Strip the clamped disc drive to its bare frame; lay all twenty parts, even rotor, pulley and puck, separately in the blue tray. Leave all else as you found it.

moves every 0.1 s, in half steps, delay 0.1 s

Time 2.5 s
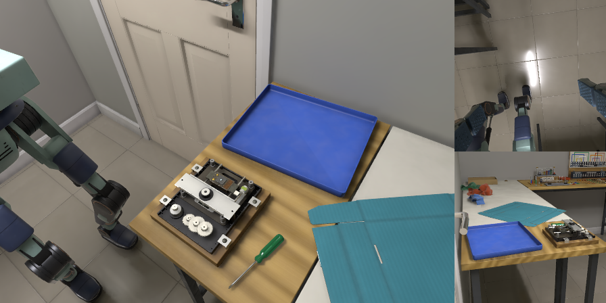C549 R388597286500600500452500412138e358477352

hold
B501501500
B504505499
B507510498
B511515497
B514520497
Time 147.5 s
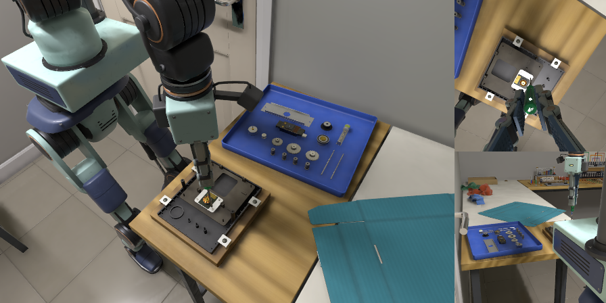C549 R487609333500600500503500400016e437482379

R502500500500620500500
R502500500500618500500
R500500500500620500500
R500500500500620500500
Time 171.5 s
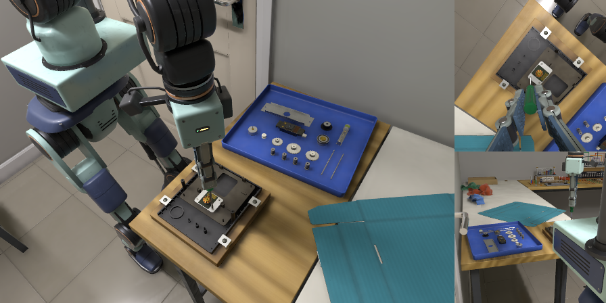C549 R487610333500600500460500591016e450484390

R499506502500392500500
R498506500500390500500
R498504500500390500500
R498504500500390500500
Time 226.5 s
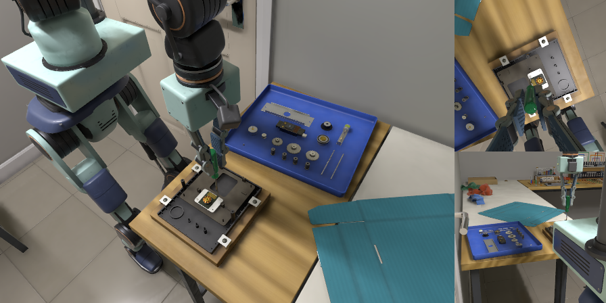C549 R490609339500600500420500440016e435482377

R500500500500618500500e513498513
R500500498502618500500
R500502498502618500500
R500502500500620498500
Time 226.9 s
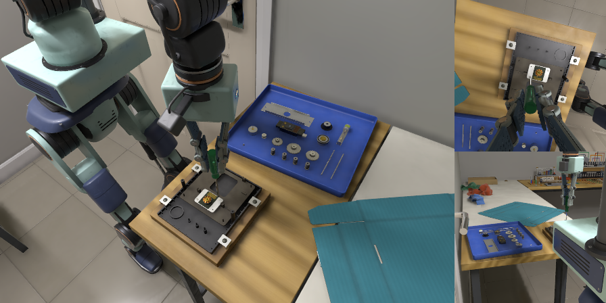C549 R490609339500600500403500525016e438481381

R500502500498618500500
R498500500500620500500
R500500500500622500500
R500500500500612500500
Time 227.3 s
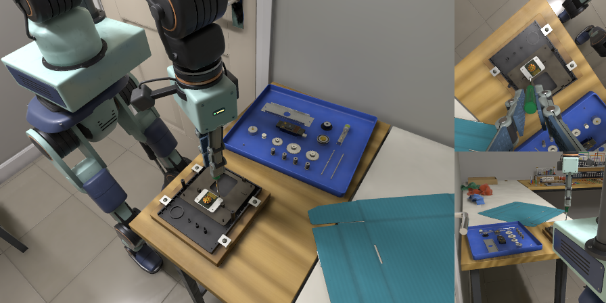C549 R490609339500600500460500592016e442481385

R500500500500568500500
R500500500500524500500
hold
hold
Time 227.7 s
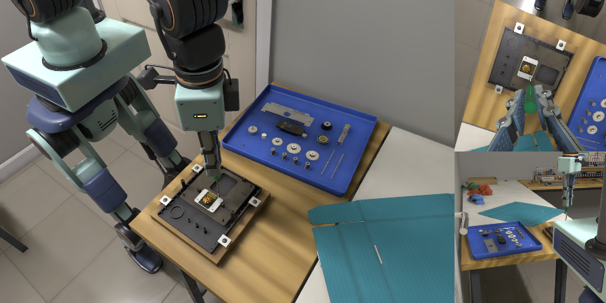C549 R490609339500600500501500600016e445481388

R498502499500512500500
R498504499500522500500
R500506500500518500500
R500506502
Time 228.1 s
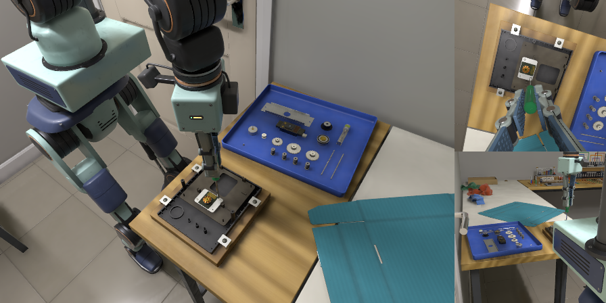C549 R490609339500600500511500599016e446482388

R500504500
hold
hold
R500504500500482500500
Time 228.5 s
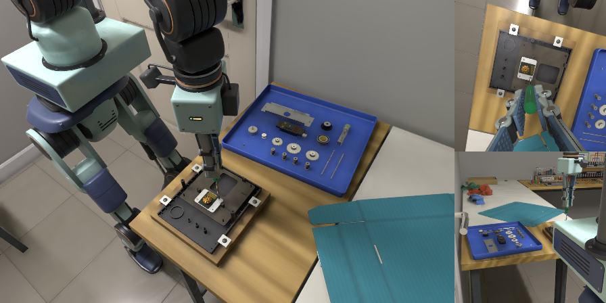C549 R490610339500600500512500599016e446482388

R500506500500460500500
R500506500500426500500
R500506500500396500500
R500506502500382500500e479500474
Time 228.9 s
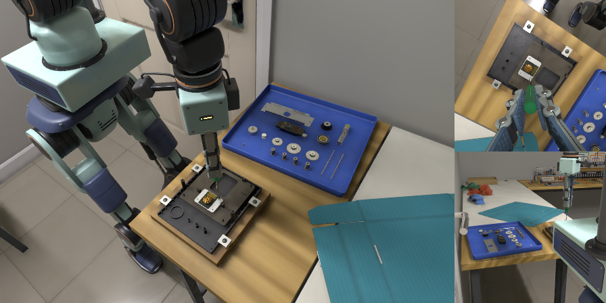C549 R490610339500600500472500596016e445482387

R500506502500380500500
R500506502500378500500
R500506500500380502500
R500506500500380502500
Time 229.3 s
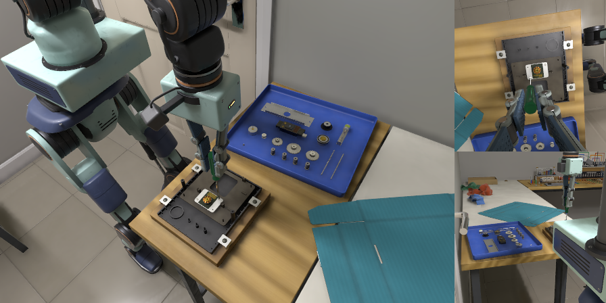C549 R490610339500600500408500540016e440481383

R500506500500378502500
R500506502500380500500
R499506502500380500500e476506471
R498506500500378502500
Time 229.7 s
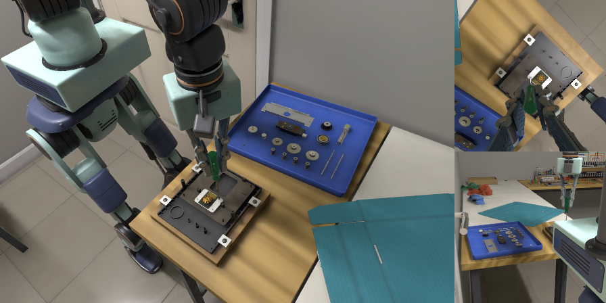C549 R490610339500600499412500453016e437482378

R498506500502382501500
R500506500500380502500
R500506500500380500500
R498506500500376500500
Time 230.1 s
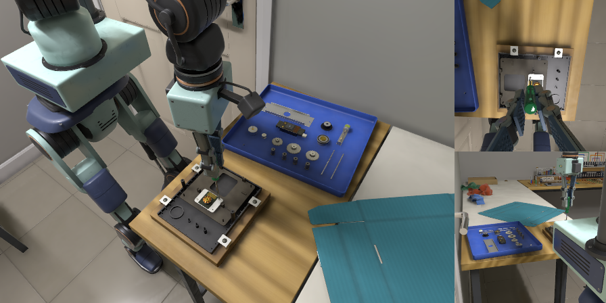C549 R490610339500600499480499402016e432483373

R498506500500382500500
R500506500500380502500e475514465
R500506500500380502500
R500506500502380501500
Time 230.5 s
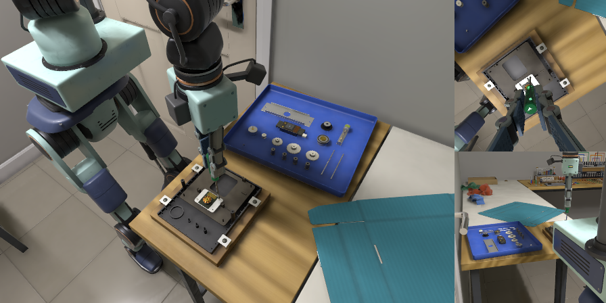C549 R490610339500600499564500423016e427484368

R498506500502380500500
R498506500500382500500
R500504500500388500500
R500498500500428502500
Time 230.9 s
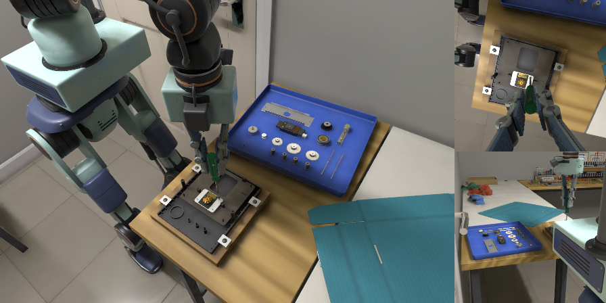C549 R490610339500600499600500500016e422488361

R500490500502482501500
R500490500502544500500
R500496500500592498500e514484525
R500500500498614500500
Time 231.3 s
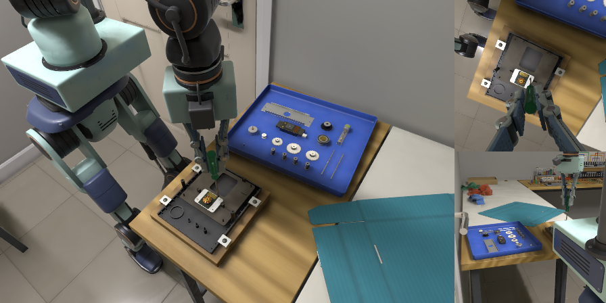C549 R490608339500600500600500496016e420488360

R500500500500620500500
R502498500500618500500
R500498500500618500500
R500500500500620500500
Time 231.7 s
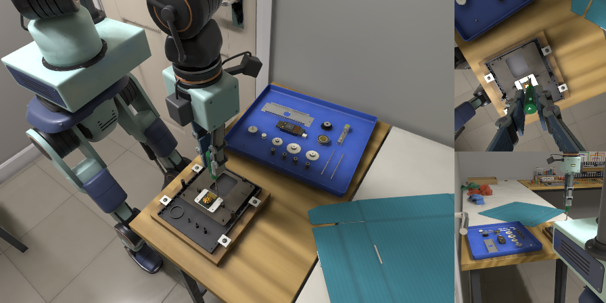C549 R490608339500600500559500419016e426485367

R500500502500618500500
R502500500500620500500e518494522
R502500500500620500500
R500500500500620500500
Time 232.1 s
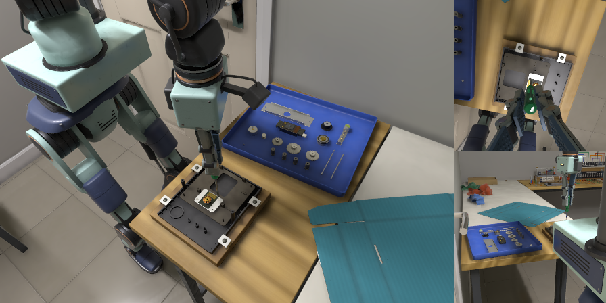C549 R490609339500600500475500403016e430483373

R500500500500620498500
R500500500500618498500
R500500498500618500500
R500500500500618500500
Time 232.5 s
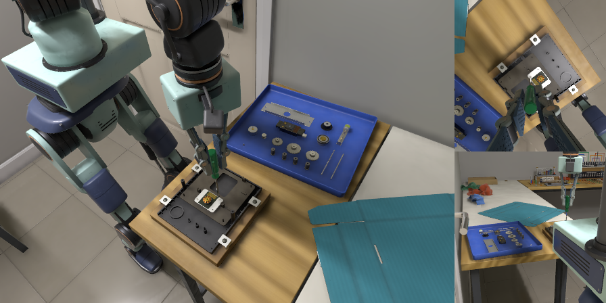C549 R490608339500600500408500460016e435481378

R500500500500620500500
R500500500500620500500
R500502498500618500500e515500513
R500502498500620500500
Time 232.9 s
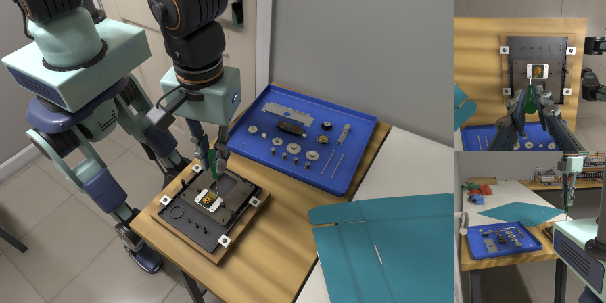C549 R490609339500600500411500546016e439481382

R500502500500620498500
R500500500500618498500
R498500500500610500500
R498500500500568500500
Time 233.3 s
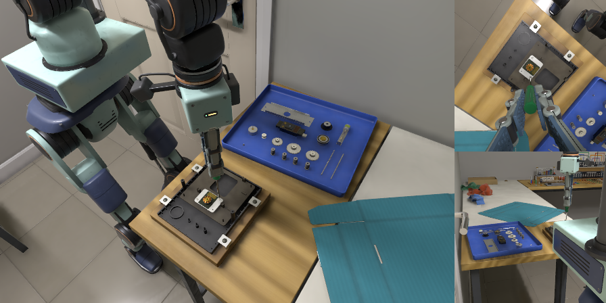C549 R490609339500600500480500598016e443481386

R500500500500524500500
R500500500500504500500
hold
hold
R500502500500512500500
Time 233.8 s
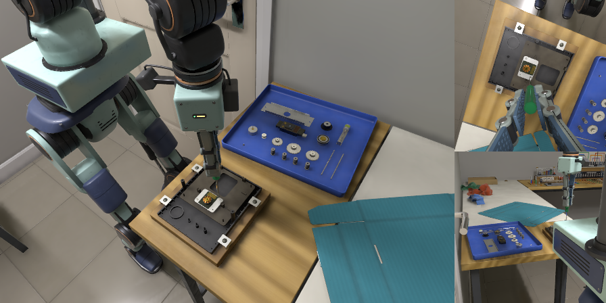C549 R490609339500600500501500600016e444481388

R500502500500522500500
R500504500500518500500
R500506500
hold
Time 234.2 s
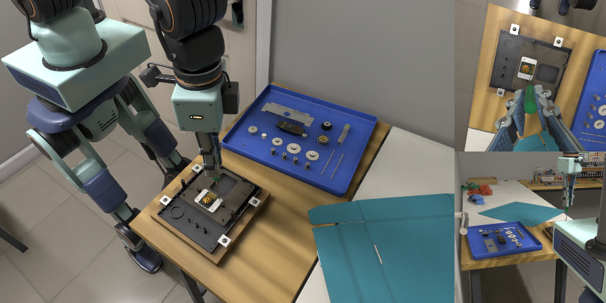C549 R490609339500600500512500599016e445482388

R500502500
hold
hold
R500504500500482500500
R500506500500460500500
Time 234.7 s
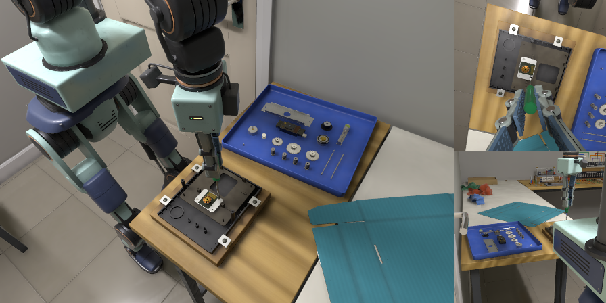C549 R490610339500600500511500599016e445482388

R500506500500428500500
R500506500500402500500
R500506500500390500500e481500474
R500506502500386500500
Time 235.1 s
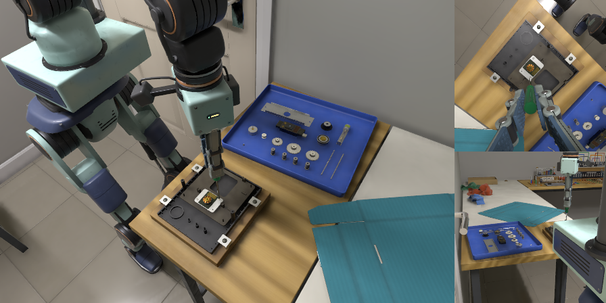C549 R490610339500600500454500589016e443482386

R500506502500388500500
R500506502500386502500
R500506500500386502500
R500506500500386500500
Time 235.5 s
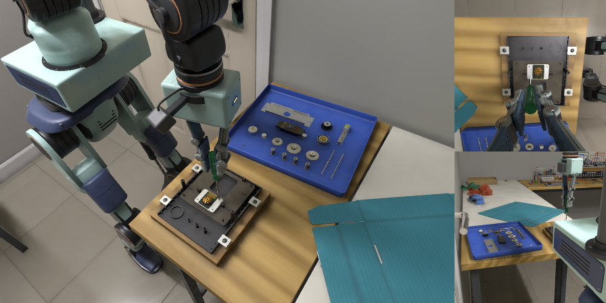C549 R490610339500600500404500526016e439481381

R498506500500386500500
R498506500500386500500e479506472
R500506500500386502500
R500506500500388502500
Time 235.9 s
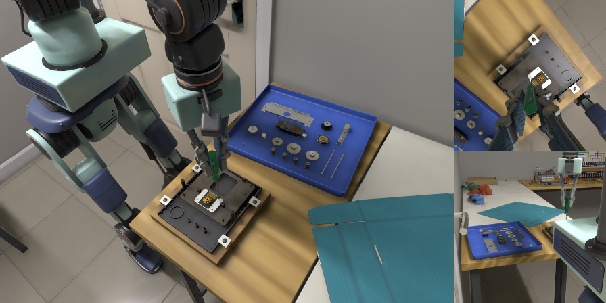C549 R490610339500600500416500446016e435482377

R498506500500386502500
R498506500500386500500
R498506500500386500500
R498506500500386502500e476512469
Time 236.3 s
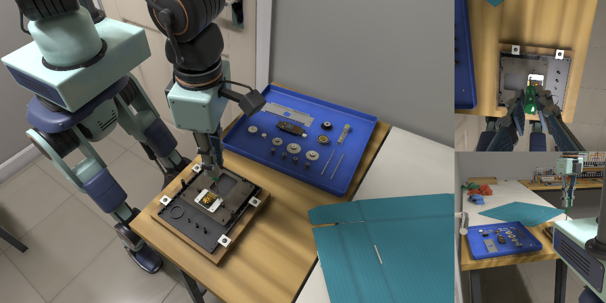C549 R490610339500600500484500401016e431483372

R500506500500388502500
R500506498500386502500
R500506498500388500500
R498506500500386500500
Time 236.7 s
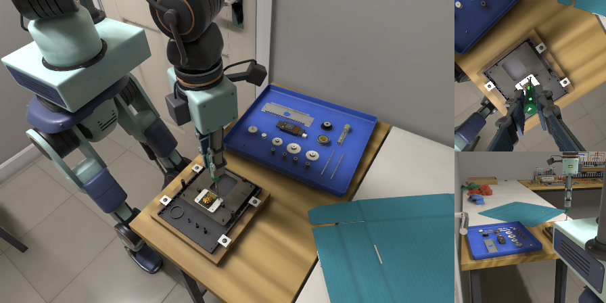C549 R490610339500600499562500421016e427485367

R498506500500386500500
R500506500500386502500e474524459
R500506498500386502500
R500504498502396501500
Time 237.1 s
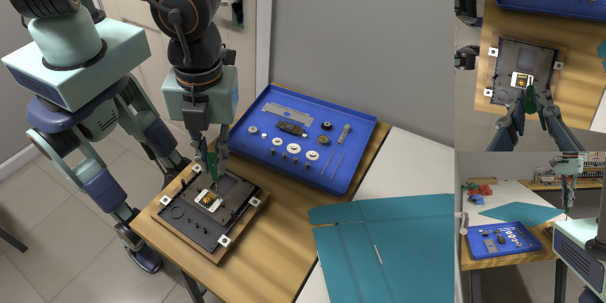C549 R490610339500600499600500493016e421488360

R500502500502432500500
R500500500
R500498500500494500500
hold
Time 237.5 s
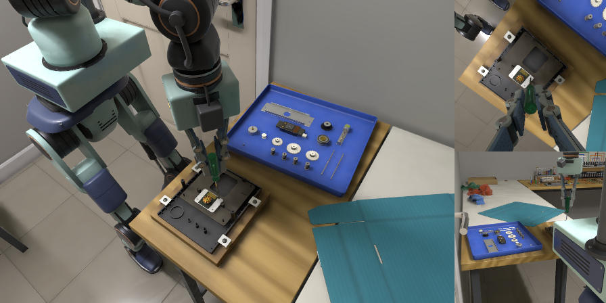C549 R490610339500600500595500533016e418491356

R500498500
R500496500
R500496500
R500496500
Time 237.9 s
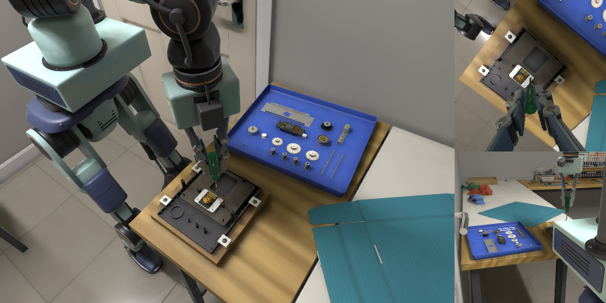C549 R490609339500600500594500533016e417491356

R500494500
R500490500
R500484500
R500484500
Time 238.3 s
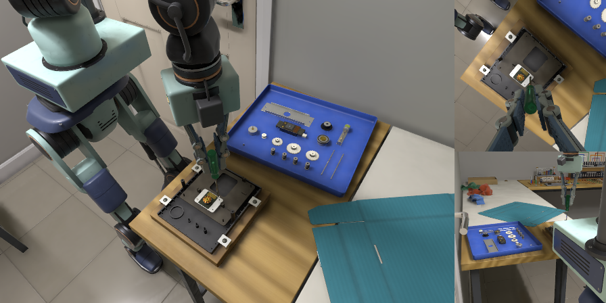C549 R490607339500600500594500533016e417491356

R500490500
hold
hold
R504490507502508500500
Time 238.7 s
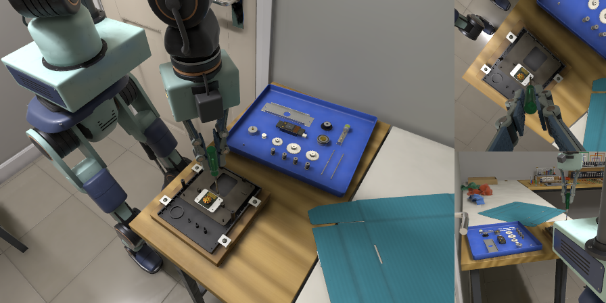C549 R490605339500600500594500533016e416490357

R509482519504522499500
R514484534507552496500
R521494546514582497500
R523502554518598498500
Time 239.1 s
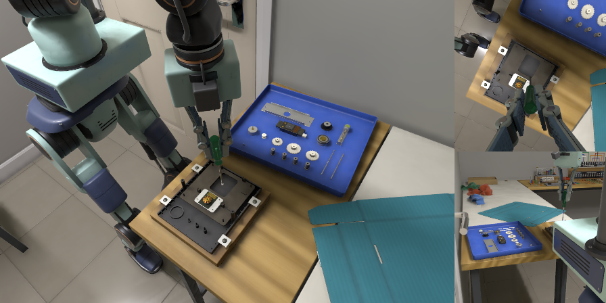C549 R492603344502600504600497506016e417487360

R523504554520604499500
R523506554523604503500
R523508552526602504500
R522514550527602508500
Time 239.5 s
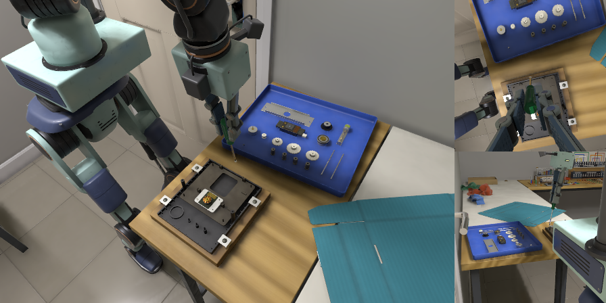C549 R497604356509598516575504434016e421484366

R522518548528600512500
R522524548530602513500
R519530543530598515500e519510493
R515540536531596519500
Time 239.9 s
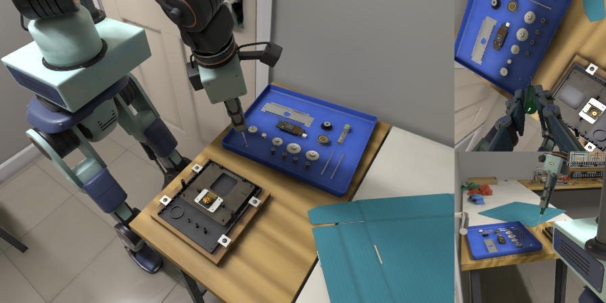C549 R502608367516595527508526404016e426484368

R512546526532588521500
R508548517522560515500
R502544508510530508500
R499530502504512501500
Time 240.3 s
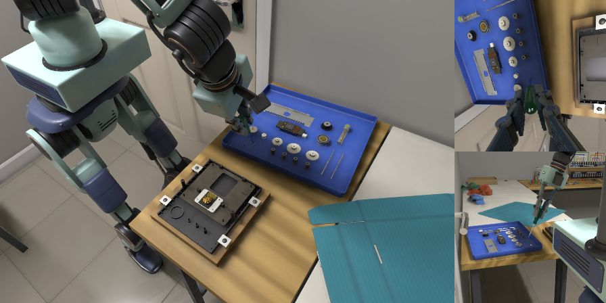C549 R504618372520592535454540421016e432489364

R500516498
R499506496
R497502495
R494500493
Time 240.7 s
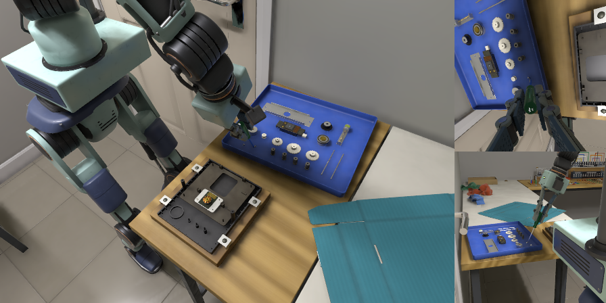C549 R504621371522591535452542423016e433491361

R493498489
R495494487
R496486483
R497478478
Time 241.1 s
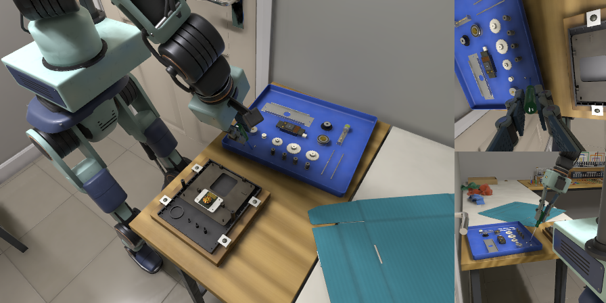C549 R503621369521591535452541423016e432491361

R499474478
R501484485
hold
R500500500
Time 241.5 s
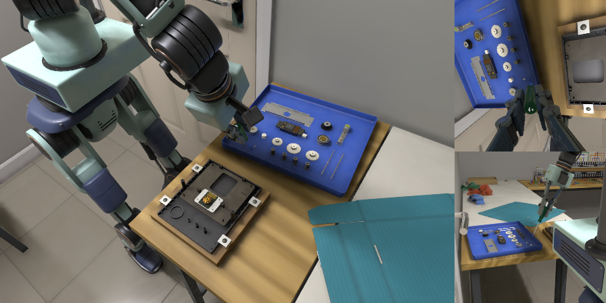C549 R502617365521591535452541422016e430489362

hold
R500498500
R500488500
R497476497499506504500
R487464487500532516500
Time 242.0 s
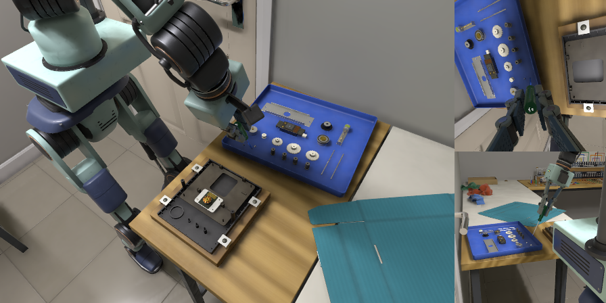C549 R502615365521591535451541423016e429489362

R478460477500558527500
R468464469498574533500
R462472460496584534500
R458482455495586532500
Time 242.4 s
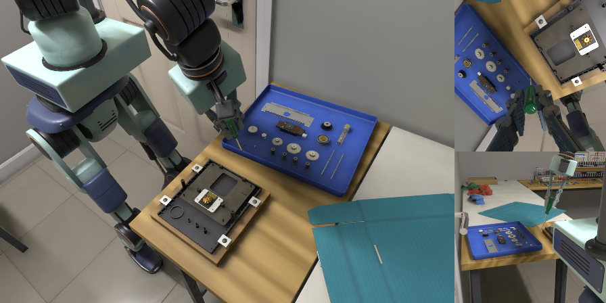C549 R497607359516596525415526453016e430482374

R456488453494586528500
R456492453492588527500
R456496455489588523500
R458500455486590520500
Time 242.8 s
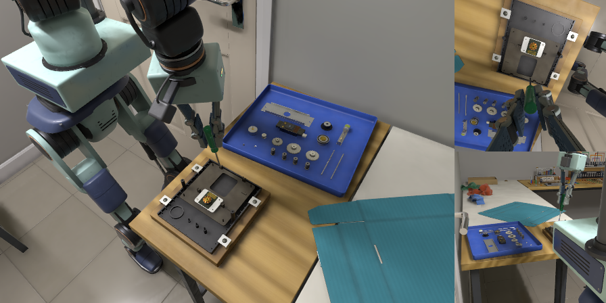C549 R487605349508599512401506515016e431478383

R458502455486586518500
R464510463488562511500
R477520475493536506500
R487522489497516503500e505506486
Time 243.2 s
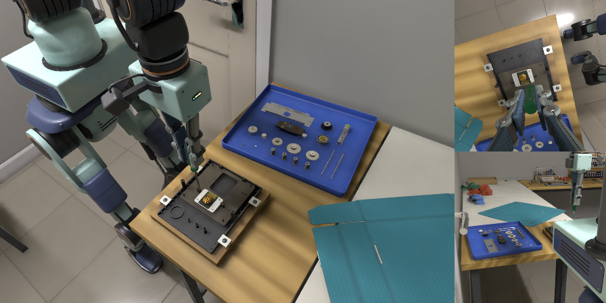C549 R479606340501600501423500563016e433477387

R497518497
R500508500
R500504502500500500500
hold
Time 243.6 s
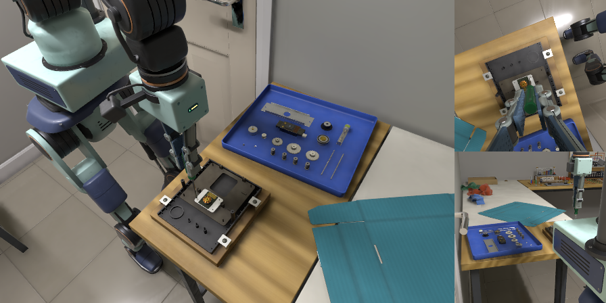C549 R478609339500600500425500567016e434478385

R500500500
hold
R500500500
R500504500
R500506500
R500506500
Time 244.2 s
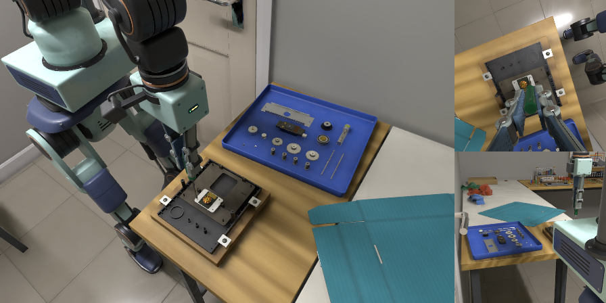C549 R478610340500600500426500567016e434478384

hold
hold
hold
R500504500500482500500
R500506500500460500500
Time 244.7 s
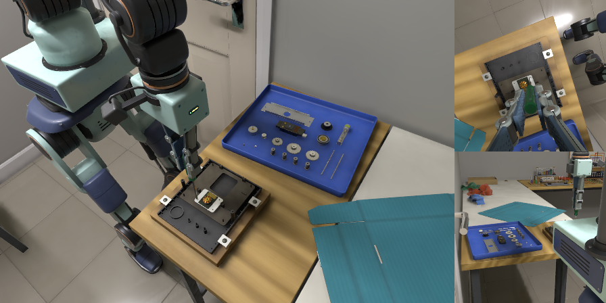C549 R478610340500600500424500565016e434478384

R500508500500430500500
R500508500500402500500
R500508500500388500500
R500508500500386500500
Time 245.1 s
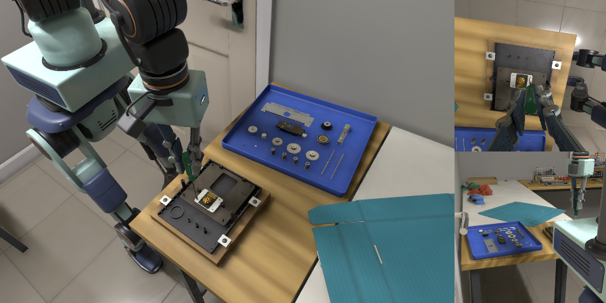C549 R478610340500600500401500512016e432479382

R500508500500388500500
R500508500500386502500
R500508500500384502500
R498508500500386500500e477506475
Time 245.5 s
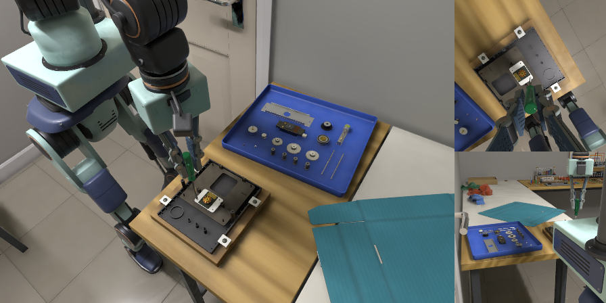C549 R478610340500600500425500434016e429479379

R498506500500386500500e475506473
R498506500500386500500
R500504500500386502500
R500504500500394502500
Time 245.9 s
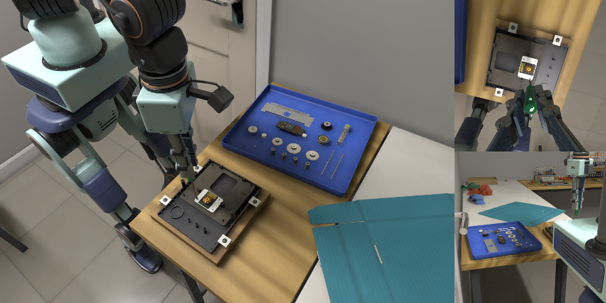C549 R478610340500600500499500400016e424480374

R498496500500432500500
R498490500500484500500
R500490500500542500500
R502496500502590500500
